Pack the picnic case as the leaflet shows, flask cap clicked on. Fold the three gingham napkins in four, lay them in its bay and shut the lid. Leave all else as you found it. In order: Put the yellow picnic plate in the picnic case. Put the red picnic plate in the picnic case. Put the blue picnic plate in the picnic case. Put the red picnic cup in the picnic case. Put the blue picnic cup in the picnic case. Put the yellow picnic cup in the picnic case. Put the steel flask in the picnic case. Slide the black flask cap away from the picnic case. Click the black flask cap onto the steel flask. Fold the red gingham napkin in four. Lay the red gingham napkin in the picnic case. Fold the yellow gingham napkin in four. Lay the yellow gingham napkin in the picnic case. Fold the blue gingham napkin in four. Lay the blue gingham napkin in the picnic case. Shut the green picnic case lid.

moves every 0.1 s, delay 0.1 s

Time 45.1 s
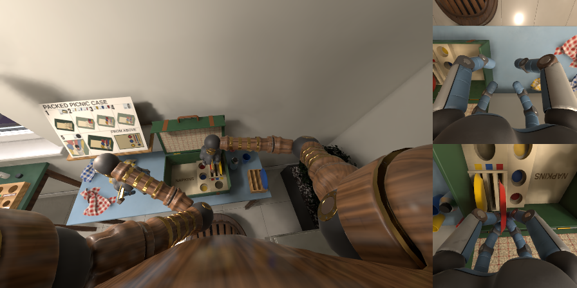C557 R492712358492598516422483560006t500487677i514501678m501513678r489499679e600630330 L398692310500600500439500421065t500542679i542500679m500458679r458500679e486657267

R500503500
R500504500
R500505499
R500505499
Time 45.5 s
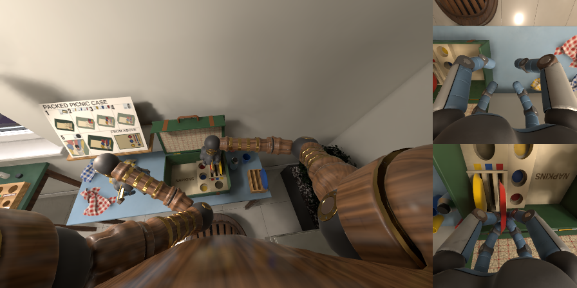C557 R492714358492598516422483560006t500487677i514501678m501513678r489499679e599630329 L398692310500600500439500421065t500542679i542500679m500458679r458500679e486657267

R500505499
R499504499
R499504499
R500505499
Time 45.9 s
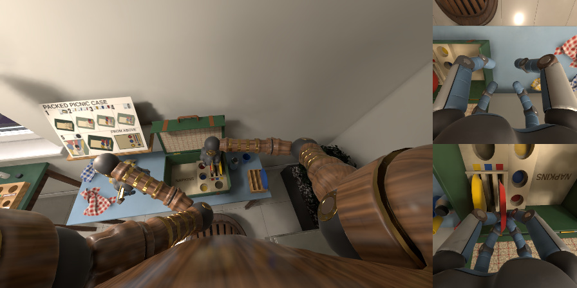C557 R492717359492598516422483560006t500487677i514501678m501513678r489499679e599631328 L398692310500600500439500421065t500542679i542500679m500458679r458500679e486657267

R500505499
R500504499
R500504499
R500505499
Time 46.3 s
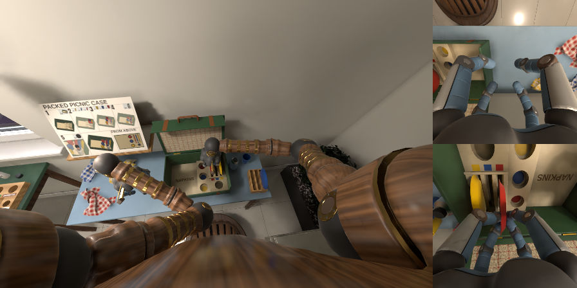C557 R492719359492598516422483560006t500487677i514501678m501513678r489499679e599632328 L398692310500600500439500421065t500542679i542500679m500458679r458500679e486657267

R500505499
R500504498
R500504499
R499505499
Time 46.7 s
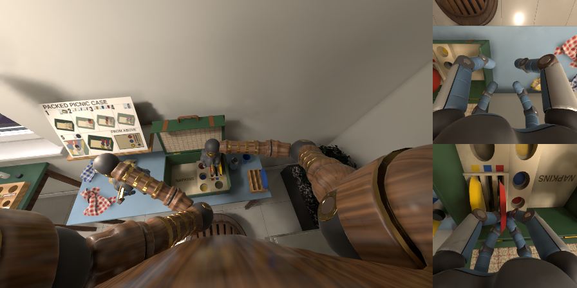C557 R492721358492598516422484560006t500487677i514501678m501513678r489499679e598633327 L398692310500600500439500421065t500542679i542500679m500458679r458500679e486657267

R499505499
R500505499e498499503
R500504499e498499503
R500504499
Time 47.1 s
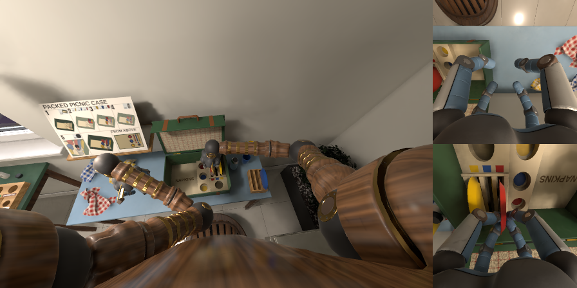C557 R492724359492598516422483560006t500487677i514501678m501513678r489499679e598633327 L398692310500600500439500421065t500542679i542500679m500458679r458500679e486657267

R500505498
R500505498
R500504499
R500504499
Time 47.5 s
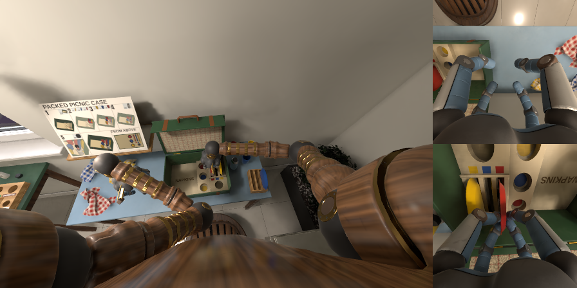C557 R492726359492598516422483560006t500487677i514501678m501513678r489499679e597634327 L398692310500600500439500421065t500542679i542500679m500458679r458500679e486657267

R500505499
R499505499
R499503499
R500502499
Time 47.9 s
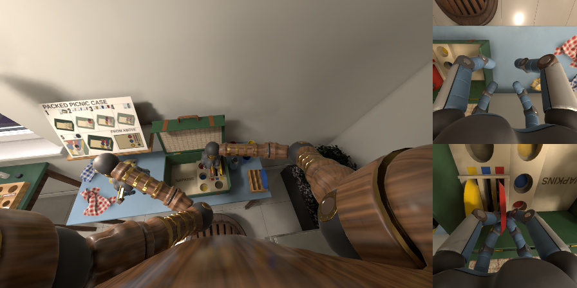C557 R492729359492598516422484560006t500487677i514501678m501513678r489499679e597635326 L398692310500600500439500421065t500542679i542500679m500458679r458500679e486657267

hold
R500500499
R500500499
hold
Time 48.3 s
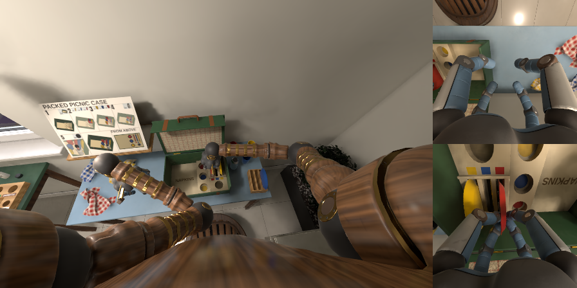C557 R492730359492598516422483560006t500487677i514501678m501513678r489499679e597635326 L398692310500600500439500421065t500542679i542500679m500458679r458500679e486657267

hold
Rt499504498i496497498m497494497r505502498
Rt500501500i499500500m500499500r501500500
Rt500499500i501500500m500501500r499500500
Rt500499500i502500500m500502500r498500500
Rt500498499i502499499m499502499r498500499
Rt500498499i503499499m499503499r497500499
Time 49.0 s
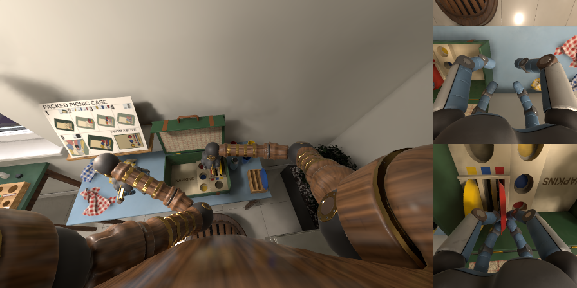C557 R492730359492598516422483560011t500485678i516501679m501516679r487499679e597635326 L398692310500600500439500421065t500542679i542500679m500458679r458500679e486657267

Rt500491500i508499500m499509500r488501500
Rt500485501i513499500m499513500r483501500
Rt500488502i511500501r486501501
Rt500494501i507500501
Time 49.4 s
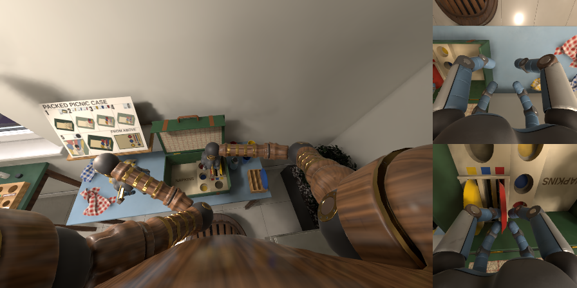C557 R492730359492598516422483560027t500477678i523500678m500523678r478499678e597635326 L398692310500600500439500421065t500542679i542500679m500458679r458500679e486657267

Rm500503501
hold
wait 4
R501496499t500497500i503500500m500502500r498500500
R501492499
